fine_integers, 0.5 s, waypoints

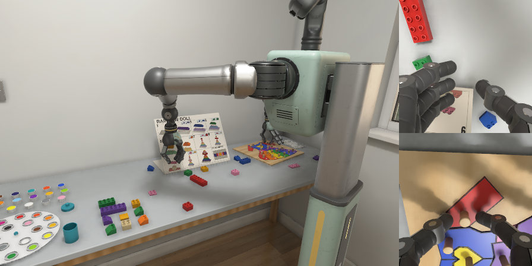R 521 -607 35, -6 0 -100, -100 0 6, 26, tips 0 -24 144, 23 101 131, 0 20 147, -23 101 131. L 560 205 111, -2 -6 -100, 26 96 -7, 24, tips 0 22 145, 23 -20 146, 0 -20 147, -23 -20 147. Base. Camera -341 912 608, 68 -67 -30, -69 -72 3
52081,-60736,3507,21907,-21954,-709,2647,0,-2433,14447,2303,10054,13092,0,1983,14659,-2303,10077,13080,56042,20496,11079,-4042,-31041,1020,2415,0,2157,14507,2303,-1968,14643,0,-2028,14661,-2303,-2014,14652,0,0,0

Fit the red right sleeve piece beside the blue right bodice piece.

49945,-60373,8717,21910,-21952,-713,2459,0,-2272,14455,2303,10271,12903,0,1969,14655,-2303,10225,12951,56065,20487,11065,-4042,-31041,1021,2447,0,2124,14500,2303,-1978,14638,0,-2018,14666,-2303,-1941,14649,-1,3,5
